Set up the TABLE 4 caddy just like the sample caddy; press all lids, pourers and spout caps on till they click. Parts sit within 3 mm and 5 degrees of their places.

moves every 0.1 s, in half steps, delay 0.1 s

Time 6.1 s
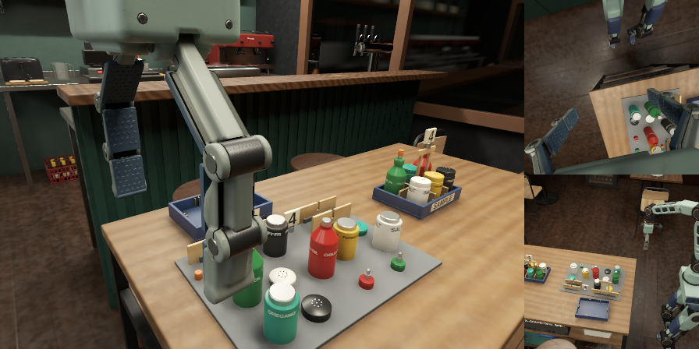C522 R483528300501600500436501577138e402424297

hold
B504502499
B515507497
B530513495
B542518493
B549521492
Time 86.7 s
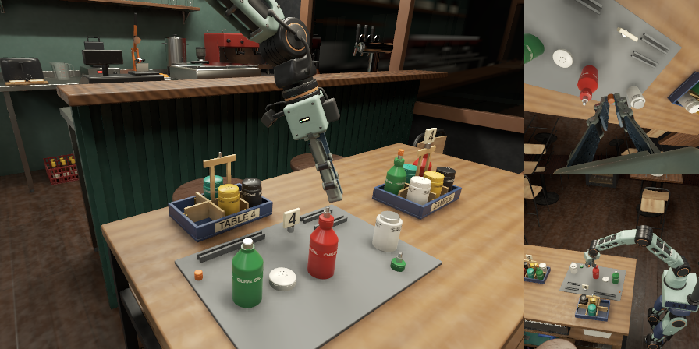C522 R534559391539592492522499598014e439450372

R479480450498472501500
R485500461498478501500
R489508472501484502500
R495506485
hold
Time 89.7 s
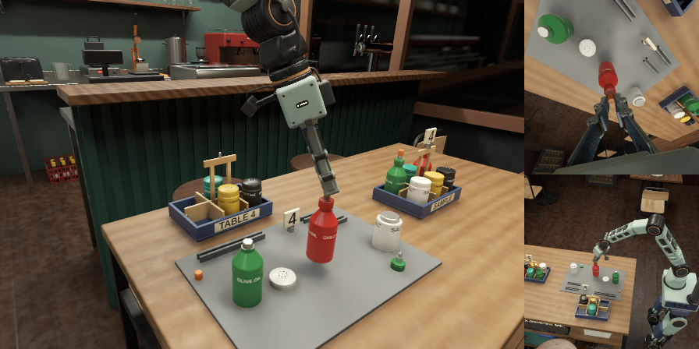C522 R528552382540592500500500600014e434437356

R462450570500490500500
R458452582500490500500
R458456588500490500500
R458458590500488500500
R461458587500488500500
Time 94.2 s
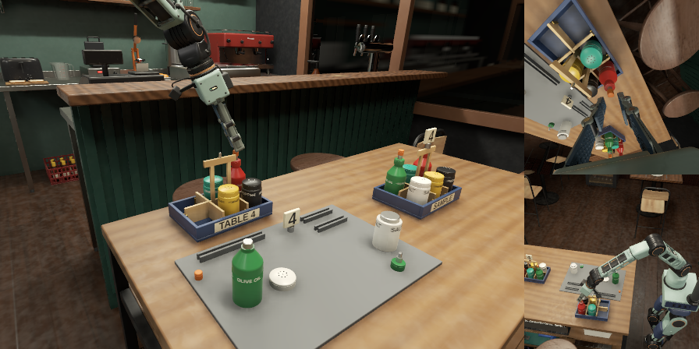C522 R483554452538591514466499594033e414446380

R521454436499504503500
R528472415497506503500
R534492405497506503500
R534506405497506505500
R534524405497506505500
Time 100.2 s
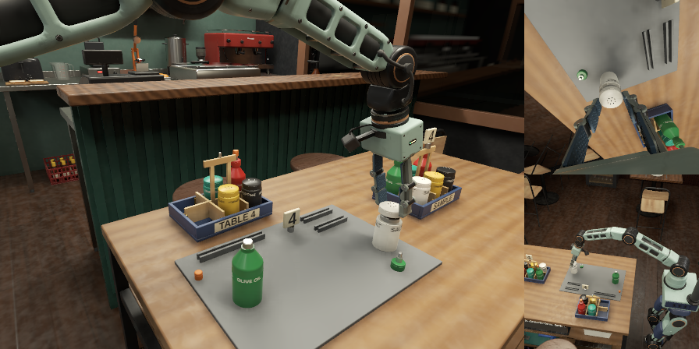C522 R569573403526596515450500587048e475481355

R500522500
R500520500
R499524498
R500530500
R500538500
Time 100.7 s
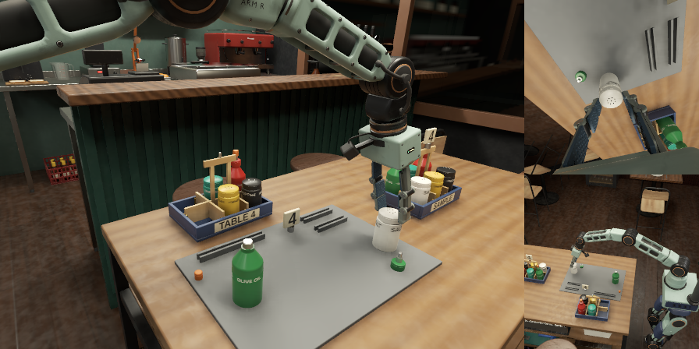C522 R569576403527595515450500587048e476483355

hold
R500534500
R500522500
R500508500
R500488500
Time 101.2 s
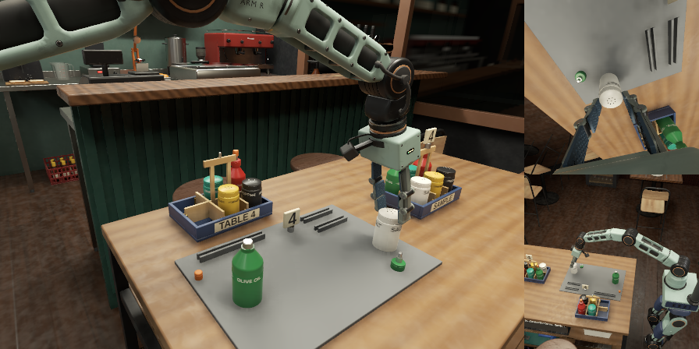C522 R569576403527595515450500587048e476483355

R500470500
R500456500
R500462500
R500478500
hold
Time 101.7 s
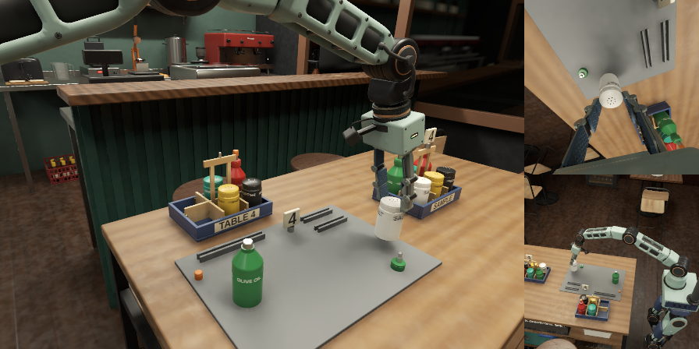C522 R569568403526595515450500587048e475480355

hold
hold
R488484502
R470470504
R444460508500498500500
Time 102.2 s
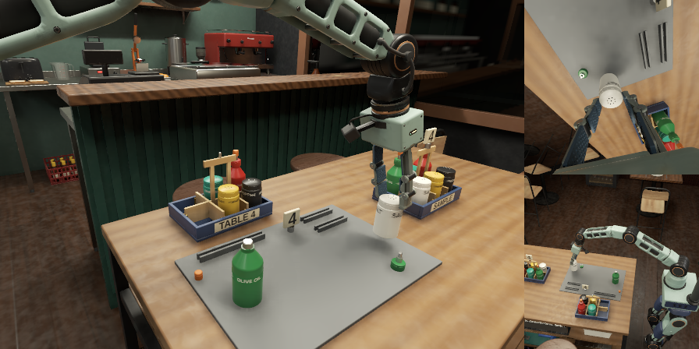C522 R568566403526595515450500587048e474478354

R419460510498496501500
R407466512499496503500
R401472514499494503500
R401478514499494503500
R401478514
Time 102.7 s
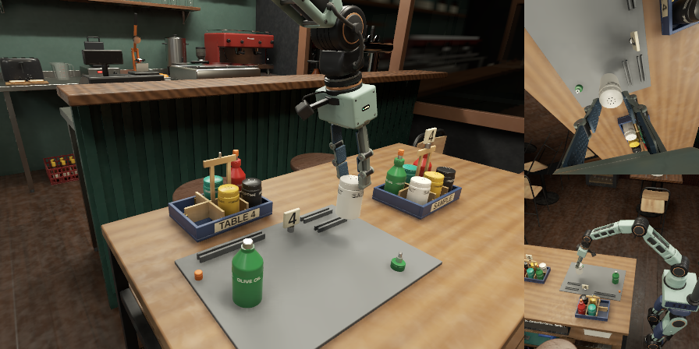C522 R544557406526595516447501585048e460456353

R399478513501496502500
R401476514501494502500
R399476515499494503500
R401478514498494501500
R401478514
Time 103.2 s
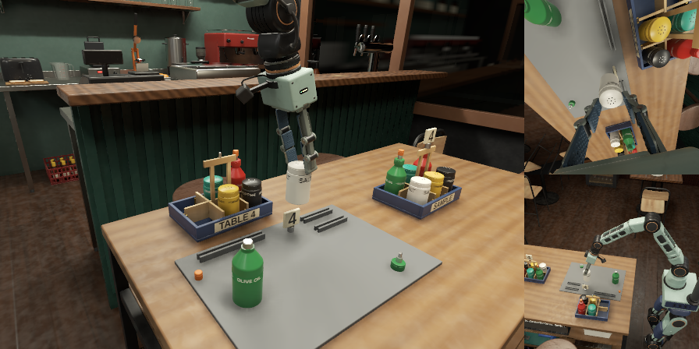C522 R517551410525595517443500582048e443440351

R401478514499496503500
R399478515499494503500
R401480514499494503500
R401484512501496502500
R399492513501496502500
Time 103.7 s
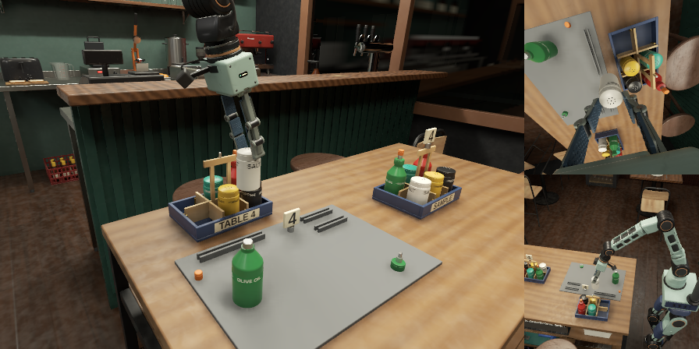C522 R490546414524595518439500580048e426431348

R410508513500494500500
R422524513
R442550509499496503500
R461570504
R477566501
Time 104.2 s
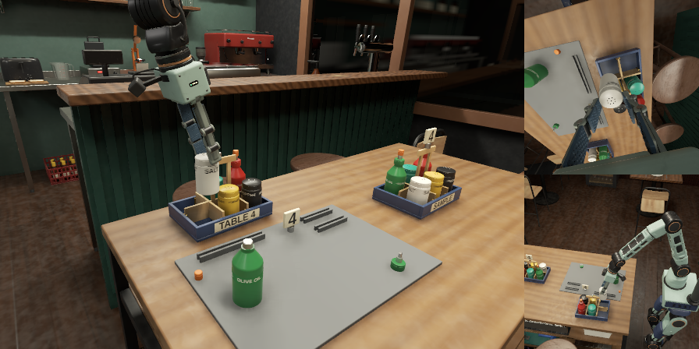C522 R469553417523596519436500577048e417428347

R487546500
R494522500
hold
hold
hold
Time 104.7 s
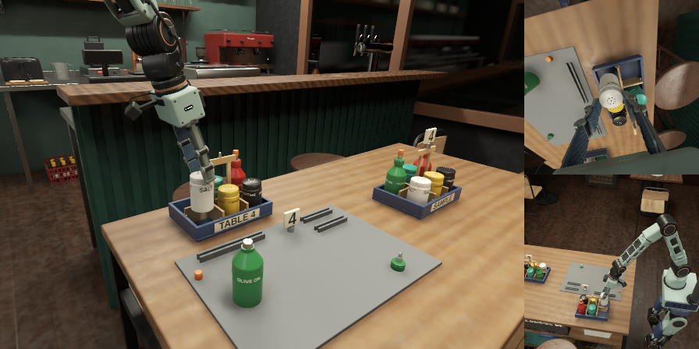C522 R466562417522596519436500577048e419431353

R502518499
R502536499
R500548500502500499500
R500546500
R499538498
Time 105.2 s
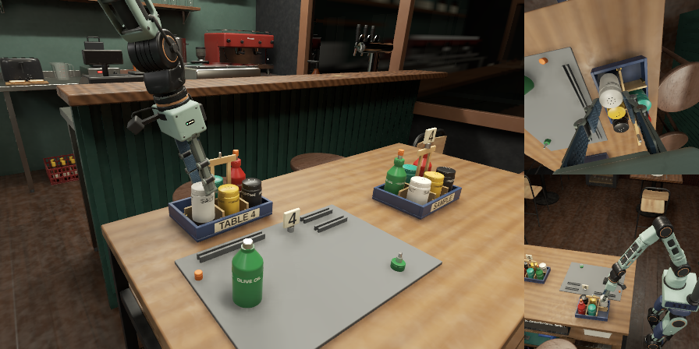C522 R467570417523595520436499577048e421433358

R499526498
hold
R500502500499500498510
R500502500500500500509
hold
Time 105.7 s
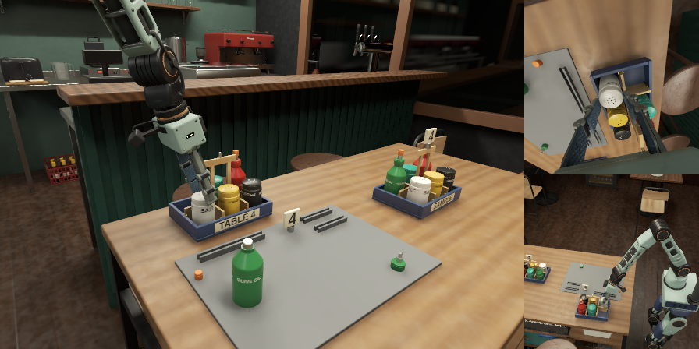C522 R467575417523595520436500577055e422436362

hold
hold
hold
R500480500
R500456500
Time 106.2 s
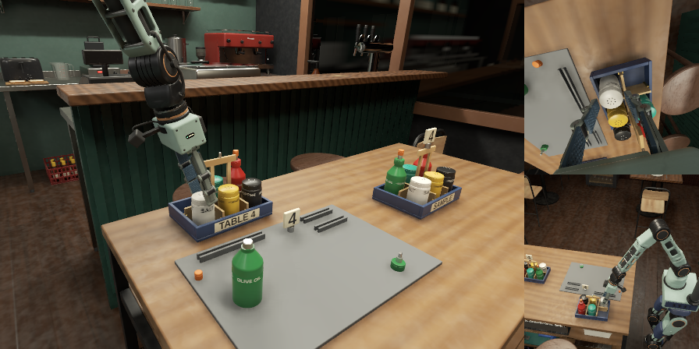C522 R467575417523595519436500577057e423436362

R500430500
R503412501
R506400500
R516402497500502500483
R534420489500504500500
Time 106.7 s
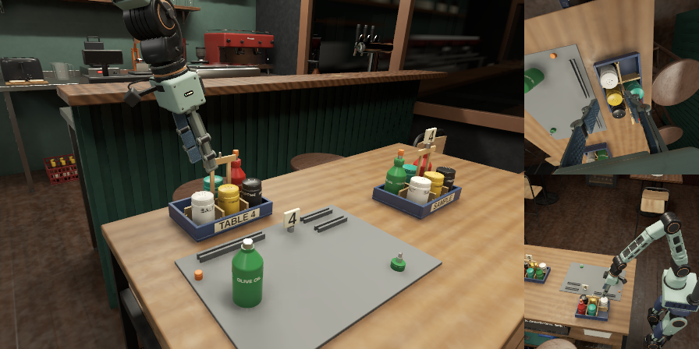C522 R467553417523595520436499577057e417428349

R556444484498506501500
R577480477498508501500
R592508472500508500500
R599524467500510500500
R601530467500510500500
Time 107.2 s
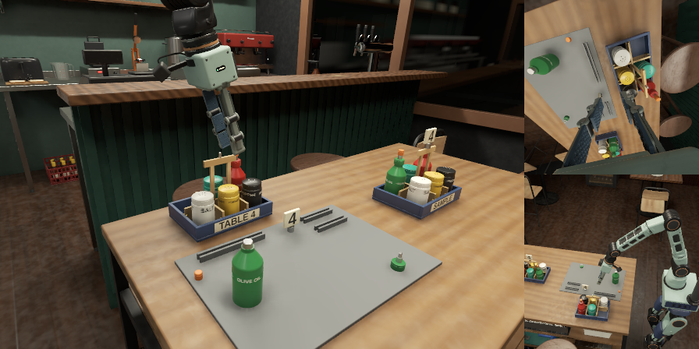C522 R486544411524595518441500581040e419428344

R601532468499510498500
R601532468499510498500
R597532468501510497500
R599532467501510497500
R597530468499510498500
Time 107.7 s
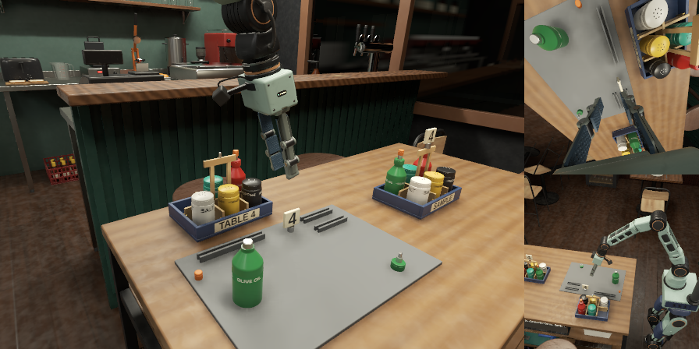C522 R513553402526595515449500586040e436435348

R597530468500510500500
R599532467501510497500
R601532467501510497500
R597532468499510498500
R597532470499510498500
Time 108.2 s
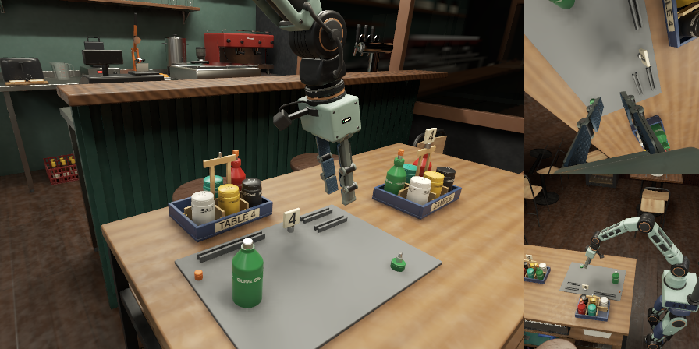C522 R540562393527596512458500591040e453447350

R597534470501510497500
R593538469501508497500
R582554473499506498500
R567568480499506498500
R542566488
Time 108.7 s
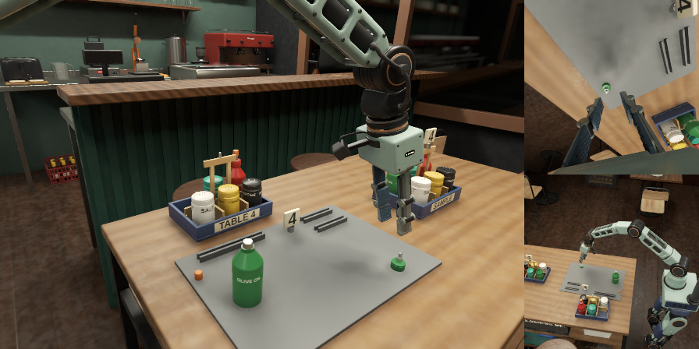C522 R565574385527596510465501594040e470466349

R520548496501502497500
R506524498501502497500
hold
hold
hold
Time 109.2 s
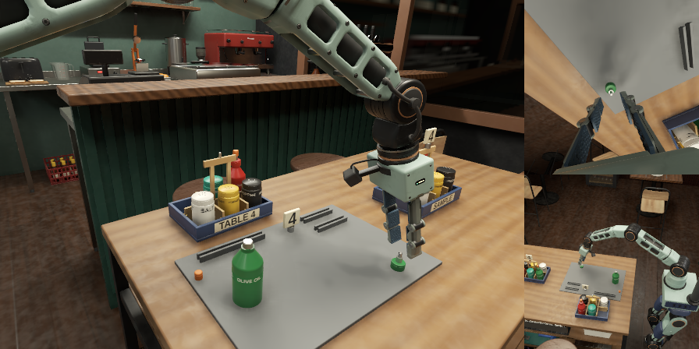C522 R569583383528595510467500594040e475476349

R501512502
R501526502
R498536501
R498538501
R500534500
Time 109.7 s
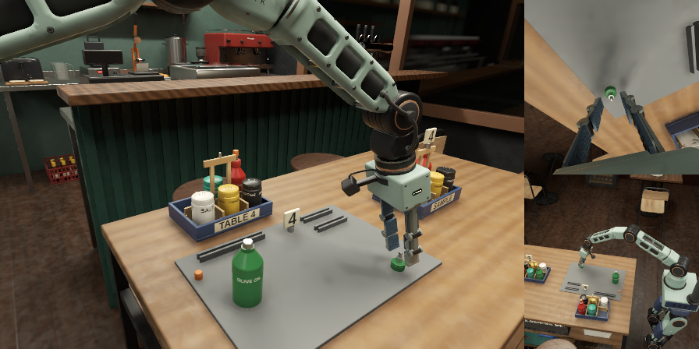C522 R569589383528596510466500594040e476479350

R501528502
R500514500
R500504500
hold
R500500500500500500473
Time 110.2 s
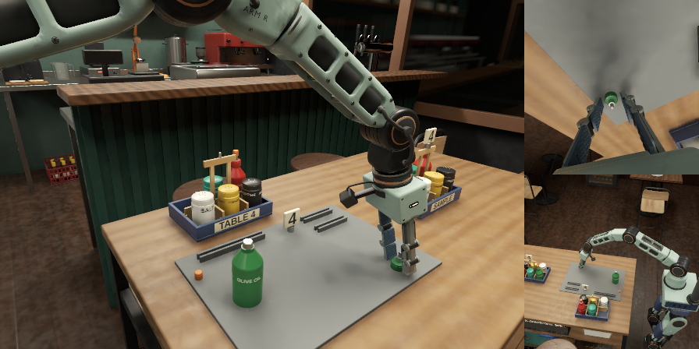C522 R569593384528595510466500594040e477482350

hold
hold
hold
hold
hold
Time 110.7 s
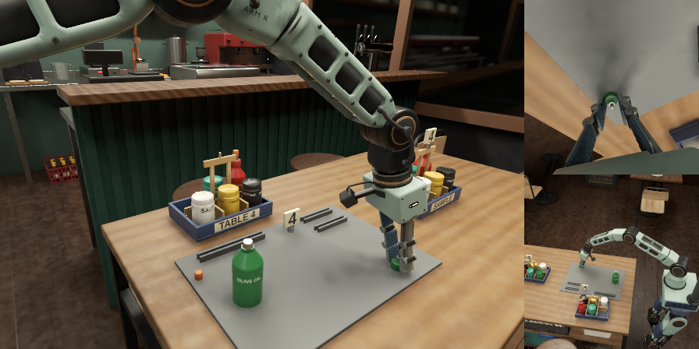C522 R569593384528595510466500594026e477482350

hold
hold
R491484499500502500500
R479468494500504500500
R455454485500508500500
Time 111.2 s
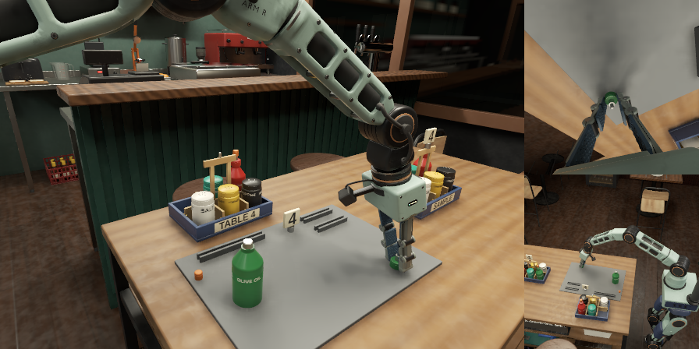C522 R568591383529595510467500595025e477481350

R430452479500514500500
R416454475500518500500
R409458473499518503500
R409462473499518503500
R408462472499518503500
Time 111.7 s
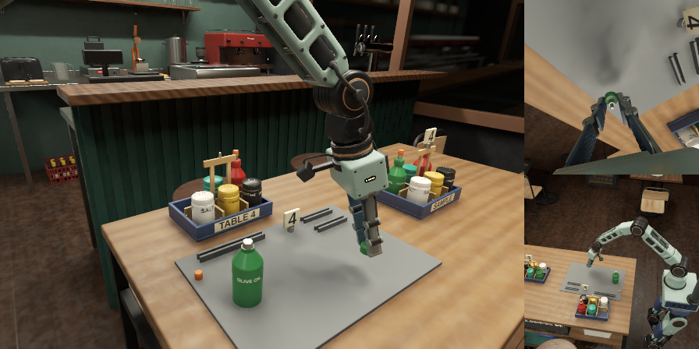C522 R547579377531595506481500598025e464459351

R409462473499518503500
R409462473499520503500
R409464473497518503500
R408464472497518503500
R408462472499518503500
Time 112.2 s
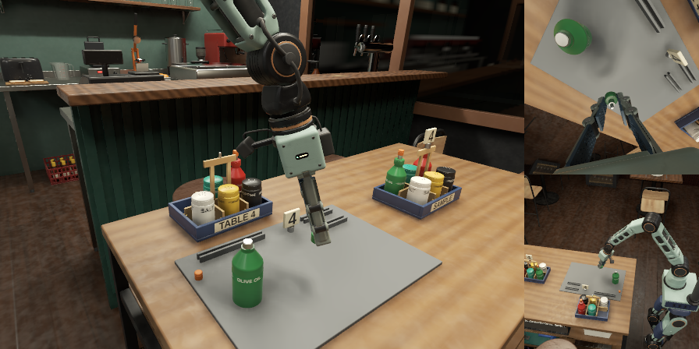C522 R522569370531595501498500600025e444441351

R409464473499520503500
R411470473499520503500
R414480476499518503500
R434496480499514503500
R458510487498508501500
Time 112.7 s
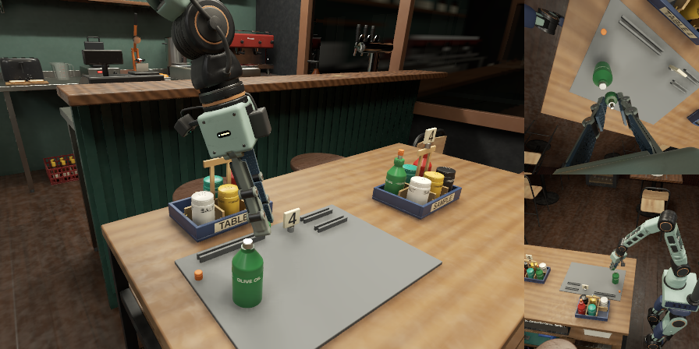C522 R498561363530595497515499599025e423429347

R479510494498504501500
hold
hold
hold
hold
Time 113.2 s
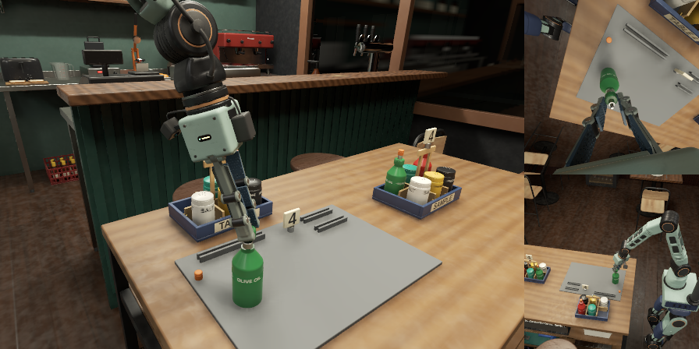C522 R494562362530595495518500598025e420429347

R500500500
R500506500
R502516499
R502524499
R499524498
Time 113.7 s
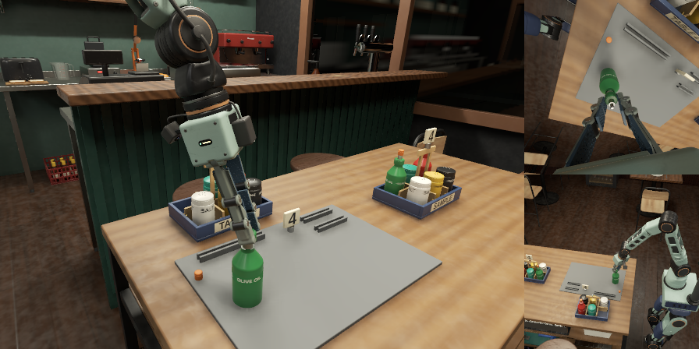C522 R495565362530595495518500598025e421429348

R500524500
R500520500
R500524500
hold
R500514500
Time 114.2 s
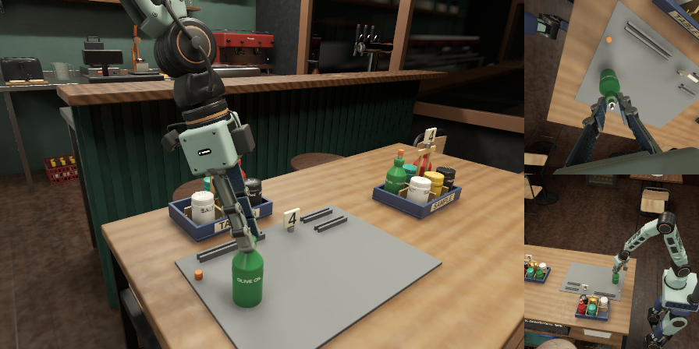C522 R495567361531595495518499598026e423430350

R500500500
R500486500
R500472500
R500470500
R500484500
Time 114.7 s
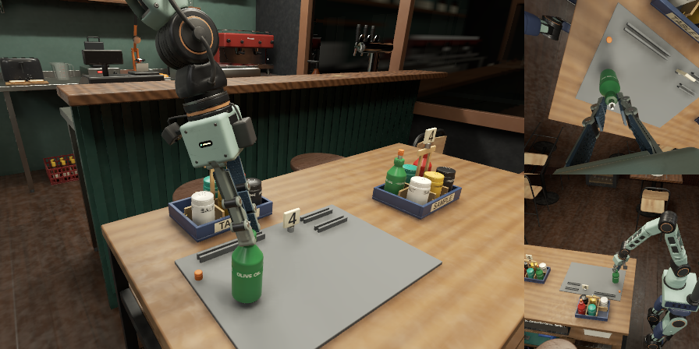C522 R495564362530595495518500598025e421429348

hold
hold
R500498500
R500504500
R499514498502500499500
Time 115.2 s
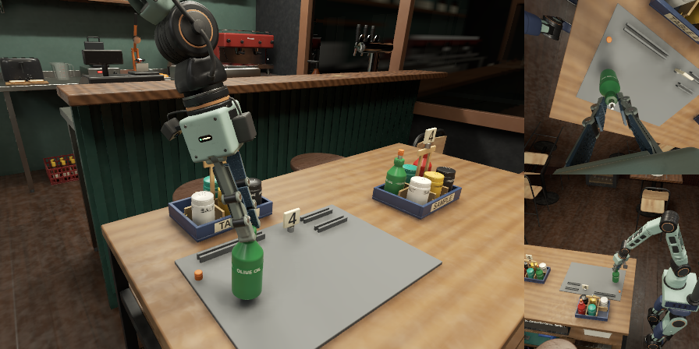C522 R495563361530595495518500598025e420429347

R497522499
R497522499
R498516501
hold
R500504500500500500515
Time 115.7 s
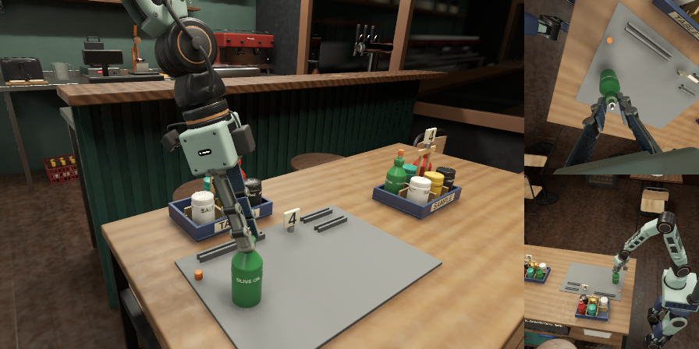C522 R494567361530595495518499598025e423430350

hold
hold
hold
hold
hold
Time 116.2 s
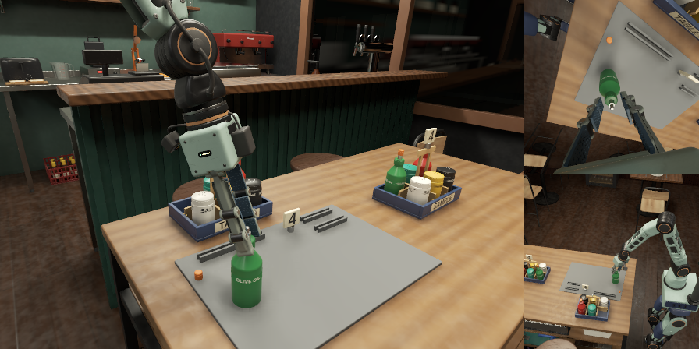C522 R494568361530595495518499598041e423430350

R494480500501496502500
R486458503501490504489
R476448504501482508500
R471456508499476511500
R468478513500472513500
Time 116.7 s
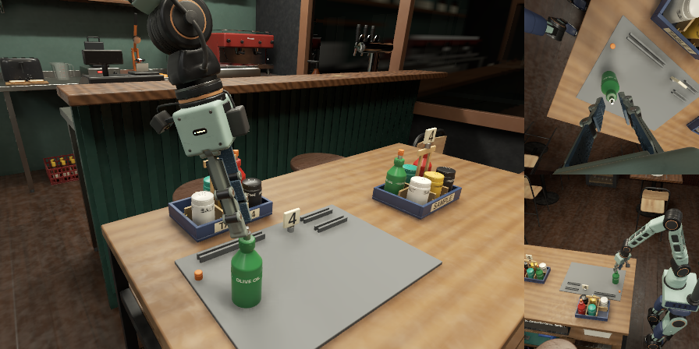C522 R491559362526596499508499600030e418427342

R467506515500472513500
R466534520498470513500
R463554523499466515500
R462570525497464516500
R466576524496466514500
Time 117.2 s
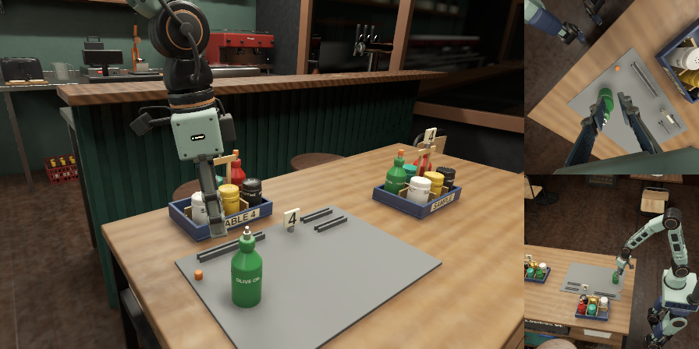C522 R481566367514599503478500598030e421427341

R464582525496466514500
R464586525496468514500
R472570518495476510500
R480550511496484508500
R491526505
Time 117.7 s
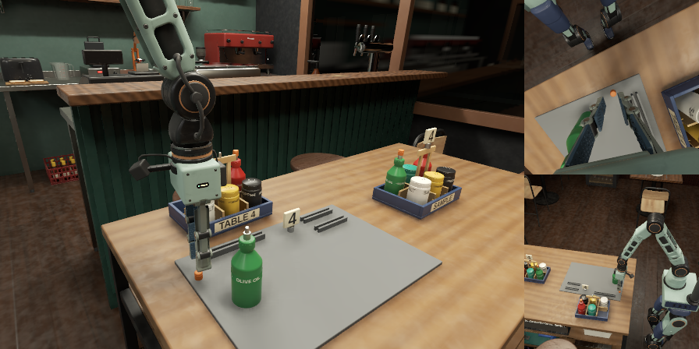C522 R472587373501600500452501588030e437437353

R498508501
R499500498502498499500
hold
R500500500
R501502502
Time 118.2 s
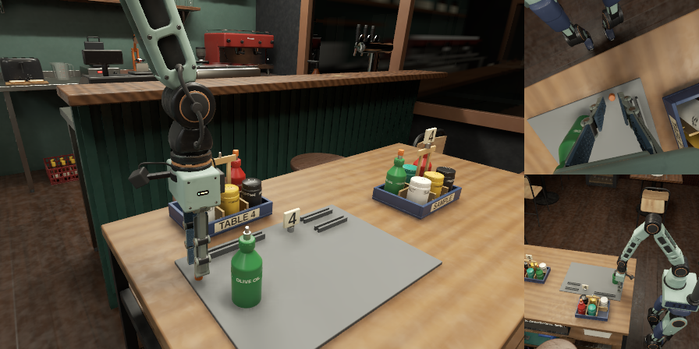C522 R472589373501600500450500587030e439439354

R501512502
R500522500
R500526500
R500522500500502500500
R500514500
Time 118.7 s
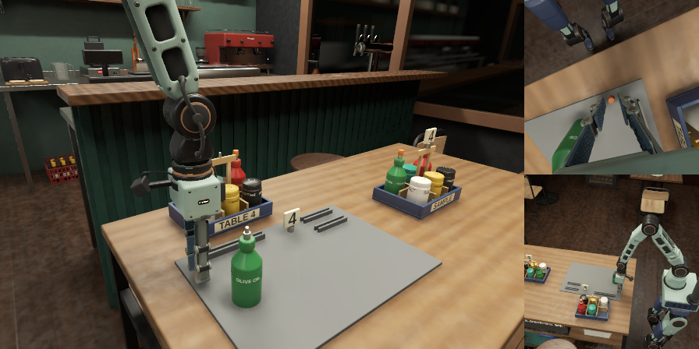C522 R472594373500600500450500587030e442442356

R500504500500500500500
hold
R500500500500500500470
hold
R500500500
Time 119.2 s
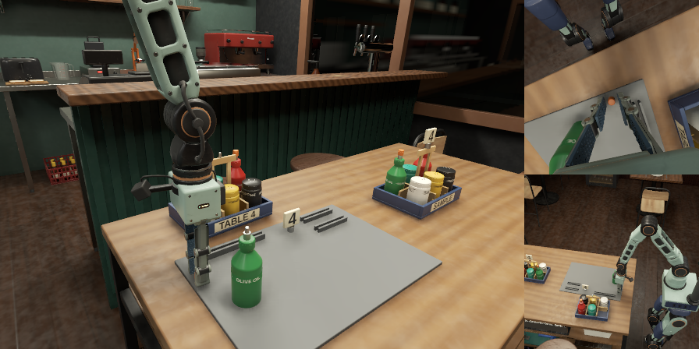C522 R472595373500600500451500587023e443443357

hold
hold
hold
hold
hold
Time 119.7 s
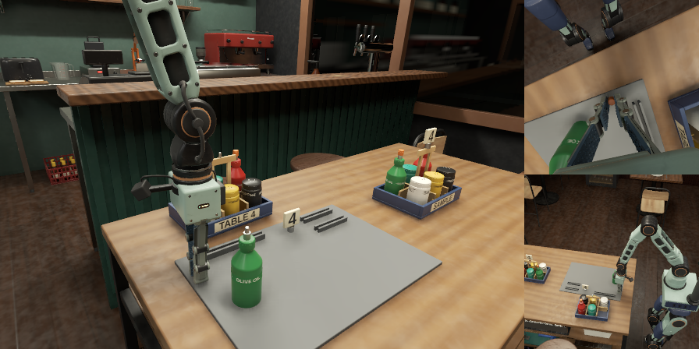C522 R472595373500600500451500587013e443443357

R504478499
R507454496
R516428491
R527410487
R533400485
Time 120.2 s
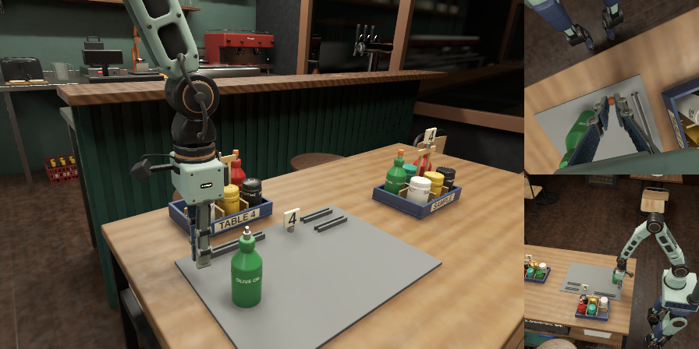C522 R474583372501600500451500587013e438437352

R536400482
R540402480
R546408479
R552436472
R556472471
